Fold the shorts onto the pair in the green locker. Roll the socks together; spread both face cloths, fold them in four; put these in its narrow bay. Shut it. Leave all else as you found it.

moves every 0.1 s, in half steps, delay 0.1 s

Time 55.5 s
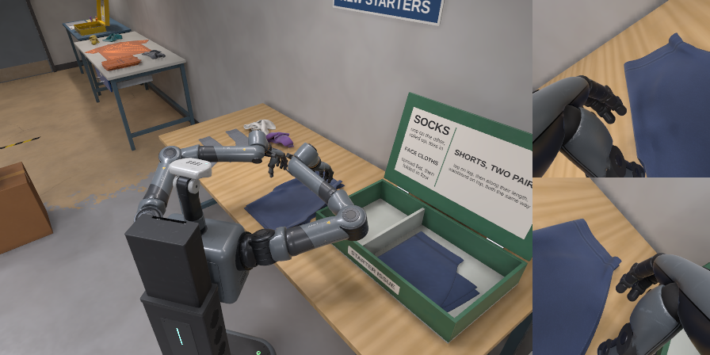C535 R541736573500600499570501572065t516506624i527588625m506588624r484588621e559703473 L503738606499600499431498428066t516494623i527412625m506412624r484411621e398695567

R470526483502528499500 L518524527503528497500
R478546487500524500500 L516538516502522499500
R487562490498516501500 L511552509502516499500
R493558495498510501500 L507548505500510500500
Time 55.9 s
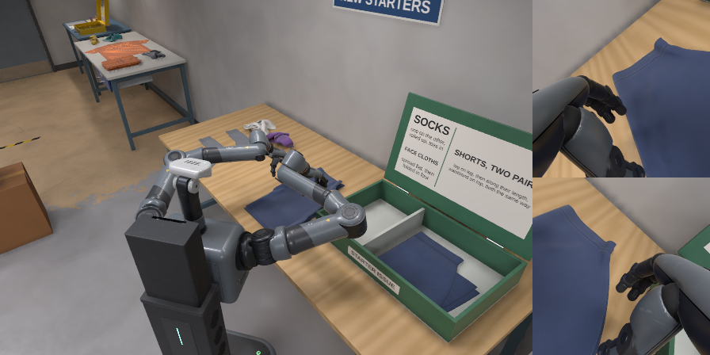C535 R535743570500600500582500557067t516505624i527588625m506589624r484589621e559706476 L506745611500600500418500442067t516495623i527412625m506411624r484411621e400702568

R496540498 L503532503500506500500
R497524500500502500500 L500518500
R499516498 L499512498
hold
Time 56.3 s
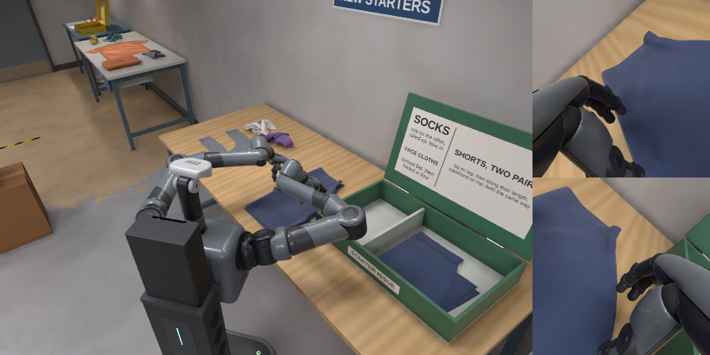C535 R534751570500600500584500554067t516505624i527588625m506589624r484589621e560708477 L507752612500600500416500445067t516495623i527412625m506411624r484411621e400704569

L500502500
R500500500
hold
R500502500 L500500500
R498510501 L502512499
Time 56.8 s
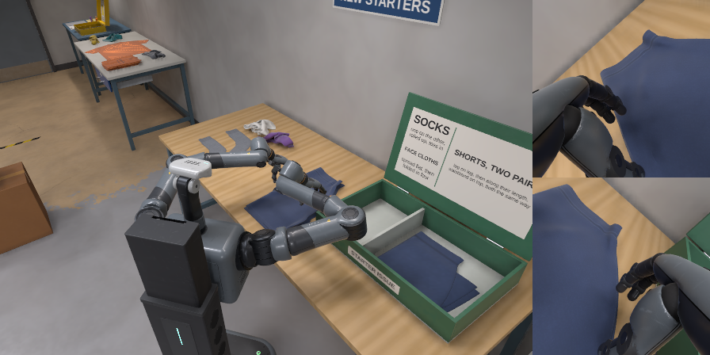C535 R534752570500600500584500554067t516505624i527588625m506589624r484589621e560708477 L507752612500600500416500445067t516495623i527412625m506411624r484411621e400704569

R498522501 L503524497500502500500
R498528504 L503530497
R498530504 L503532497
R498530504 L502534496
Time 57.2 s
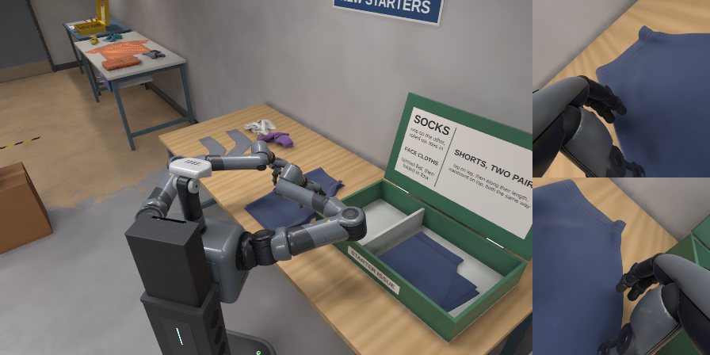C535 R534758570500600500584500554067t516505624i527588625m506589624r484589621e560710478 L508758611500600500416500446067t516495623i527412625m506411624r484411621e401707570

R498530504 L502532496
R498526504 L503526497e502502499
R498522501e500502506 L502520499e504502499
R498514501 L500514500
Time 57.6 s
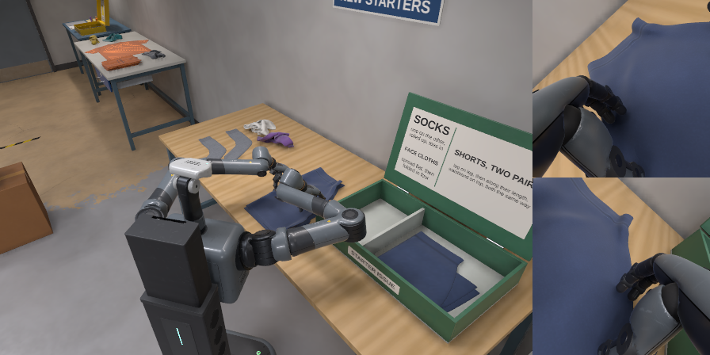C535 R534764571500600500584501554067t516505624i527588625m506589624r484589621e560712479 L508764611500600500416500446067t516495623i527412625m506411624r484411621e401709570

R498508501502500499500 L502510499
hold
hold
hold
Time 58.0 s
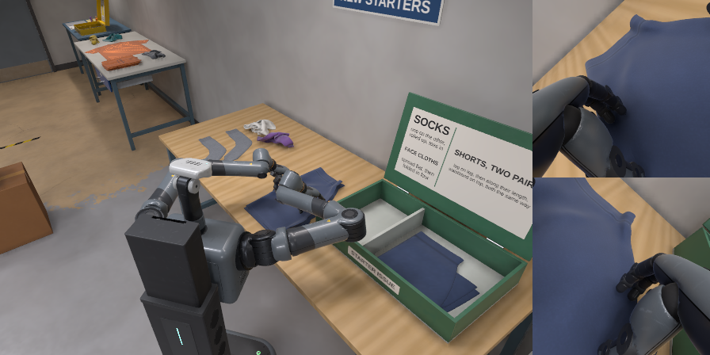C535 R533765571500600500584500554067t516505624i527588625m506589624r484589621e560712479 L508765610500600500416500446067t516495623i527412625m506411624r484411621e401710570

hold
R500502500 L498502501
R500506500 L498506501
R500508500 L500508500
R500508500 L500508497
R499508498 L499508498
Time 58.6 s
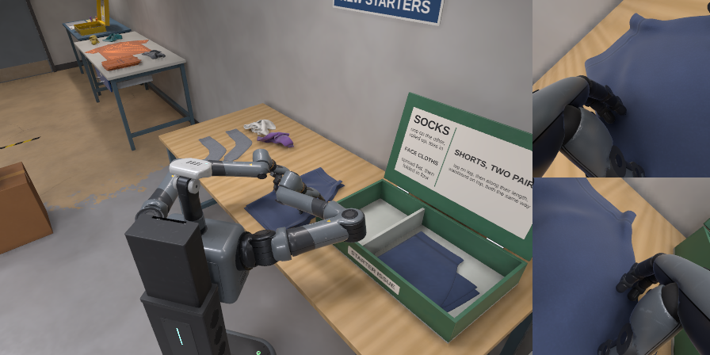C535 R533766571500600500584500554067t516505624i527588625m506589624r484589621e560713479 L508766611500600500416500446067t516495623i527412625m506411624r484411621e401710570

R499508498 L500508500
R500508500 L500508500
R500508500 L500506500
R500508500 L500506500
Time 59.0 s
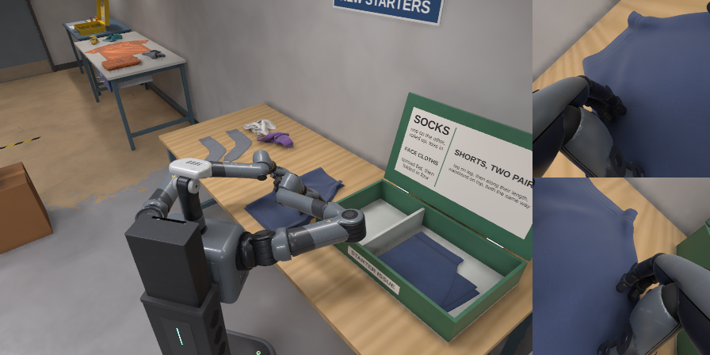C535 R534767571500600500584499554067t516505624i527589625m506589624r484589621e560713479 L508768610500600500416500446067t516495623i527412625m506411624r484411621e401711570

R500508500m500500501 L500508500
R500508500t501499500 L500508500t501501500
R500510500t501503500i500497500m500497501r500498500 L500508500t501498500i500503500m500503500r500502500
Rt501506500i500496500m500498500r501494500 L500510500t501494500m500502500r501506500
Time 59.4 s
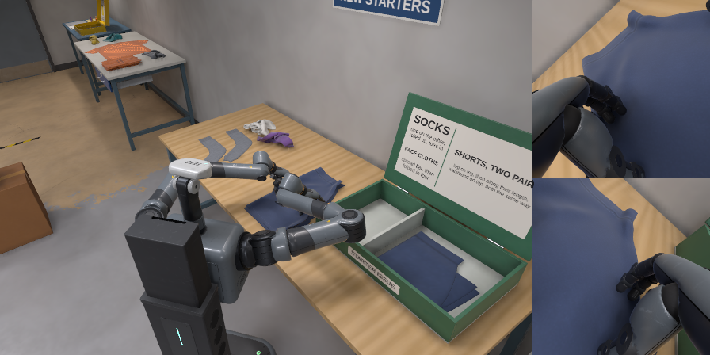C535 R534767571501600501584499554067t516505623i527588625m506588625r484589621e560713479 L508768610501600501416501446067t517494623i527412625m506412624r484411621e401712570

Rt501517499i499491500m500495499 Lt501484500i499508500m500505500
Rt502526497i499486499m500492499r500495500 Lt501475498i499514500m500507500r500505500
Rt502528496i499484499m500490499r500496500 Lt502473496i499516499m500509499r500504500
Rt502522495i499485498m500489499r501493500 L501512502t502477495i499515498m500511499r501507500
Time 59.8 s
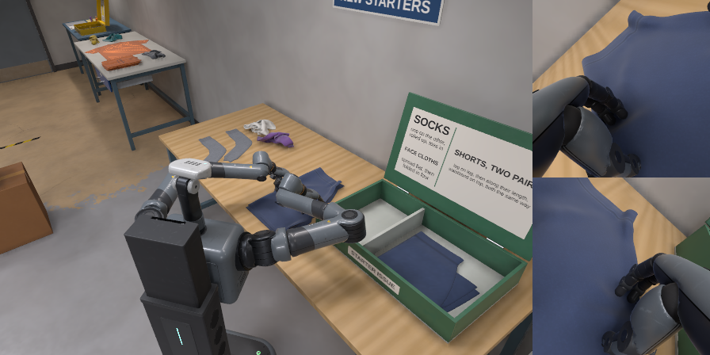C535 R533767571501600501584499554036t518527622i526577624m506581623r484582621e560714479 L508769610501600501416501446037t517474622i526423625m506418624r484418621e401712570

Rt500511498m500492500r501492500 Lt501487497i499511498m500509499r501509500
Rt500499501i500496500m500497501r500495500 Lt500499500i500504499m500505500r500505500
Rt499486503i500504501m500502501r500501500 Lt499514503i500496501m500499501r500500499
Rt499480503i501508501m500505501r500504500 Lt499521503i501491501m500496501r500497500
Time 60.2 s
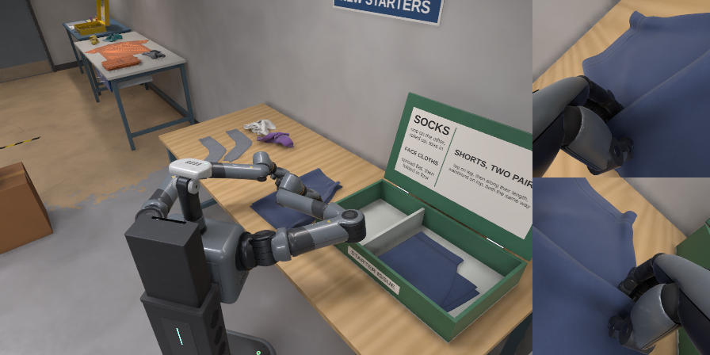C535 R534768572501600501584499554024t518532621i526570624m506574623r485575621e560714479 L509769610501600501416501446023t518467621i526430623m506425624r485424621e401712570

Rt499481503i501509501m500505501 Lt499520503i501491501m500496501r500497500
Rt499485502i501508501m500505501 Lt499517502i501491501m500496501r500497500
Rt499489501i501506501 Lt499513501i501493501m500497501
Rt499491500i500505501m500503501
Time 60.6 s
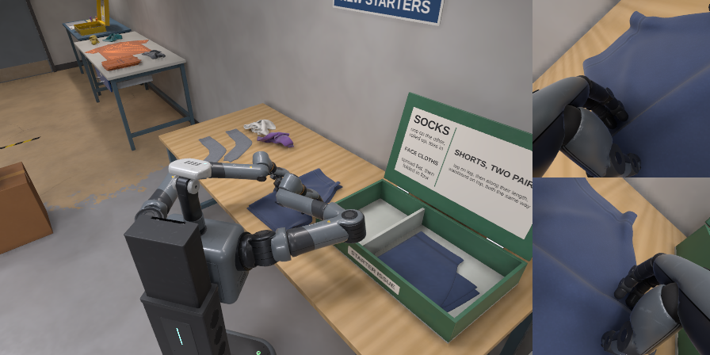C535 R533767571501600501584499554048t517514624i526578625m506579624r485579621e560713479 L508769610501600501416501446049t517486624i526421625m506421624r485421621e401712570

Rt499500500i500499500m500499501r500497500 Lt500499500i500501500m500502500r500502500
Rt500508500i500497500m500499500r500495500 Lt500491500i500503500m500502500r501506500
Rt502522497i499490499m500495499 Lt502476497i499511499m500506499
Rt503534492i499483497m500492498 Lt503464491i499518497m500509498
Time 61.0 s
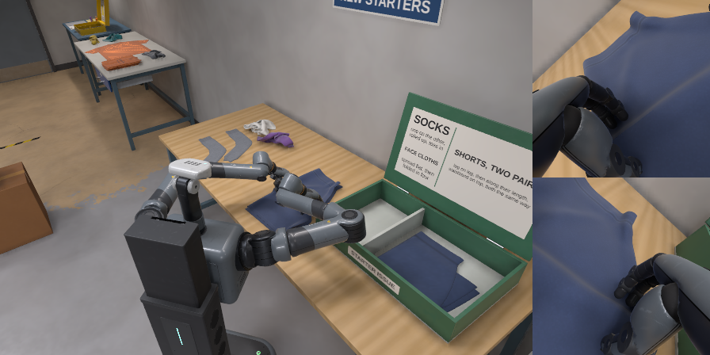C535 R533767571501600501584499554041t516519623i526576625m506577624r485575621e560713479 L508768610501600501416501446041t517481624i526424625m506423624r485425621e401712570

Rt504539487i498478495m500488498r500497500 Lt504461486i498522494m500513497r500504500
Rt503526490i499483495m500489498r501494500 Lt503475490i499517495m500512497r501507500
Rt501509497i499489497m500493499r501492500 Lt500494498i499509498m500507499r501508500
Rt500502501i499493499m500495500r501493500 Lt500501502i499506500m500504501r501507500
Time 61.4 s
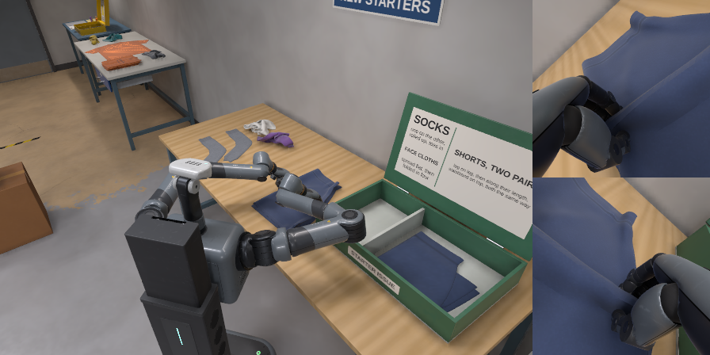C535 R533768572501600501584499554007t519543618i525565623m506568623r485569621e560714479 L509769610501600501416501446005t519455617i525436623m506434622r486432621e401712570

R502510499t499497502i500496500m500497501r500495499 L498510501t499505503i500504500m500502501r501506500
Rt499495502i500497500r500496499 Lt499507503i500503500
Rt499496502i500498500r500497500 Li500502500r500504500
Rt499495502i500500501m500500501r500499500 Lt499506502i500500501r500501500
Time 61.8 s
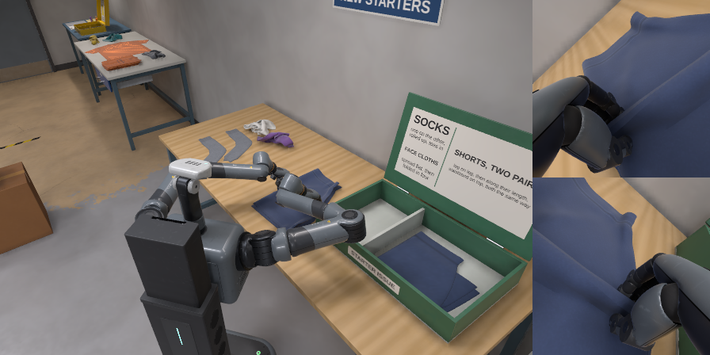C535 R534768572501600501584499554011t518537621i525564623m506566623r486563621e560714479 L509769610501600501416501446010t518462621i525437624m506435623r486437621e401712570

R499512498t499492502i500503501m500502501r500503500 Lt499509503i500497501m500498501r500497500
Rt499489502i500505501m500503501r500505500 Lt499512503i500495501m500497501r499494500
Rt499489502r500505500 Lt499511502m500496501
R502512499t499490502i500505501 Lt500510501i500495501r500496500
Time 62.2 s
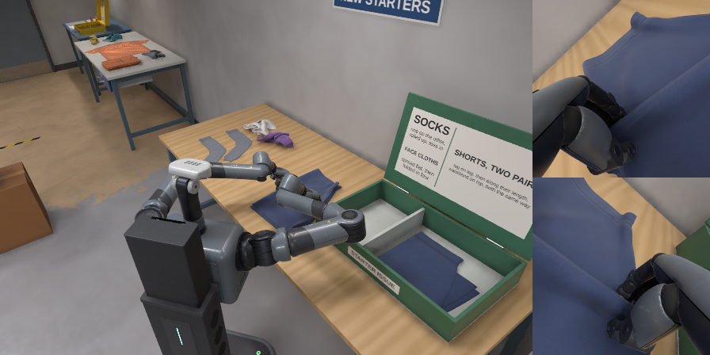C535 R533767571501600501584499554020t517530623i525566624m506567624r486568621e560714479 L508769610501600501416501446021t517470623i525435624m506433624r486433621e401712570

Rt500491501i500505501m500502501 Lt500508501i500495501r500497500
Lt500507501m500498501r500499500
R502512499t500499501i500500501m500499501r500497500 Lt500500501i500500501m500501501r500503500
Rt500506500i500498500m500499500r501494500 Lt500495500i500502500m500501500r501507500
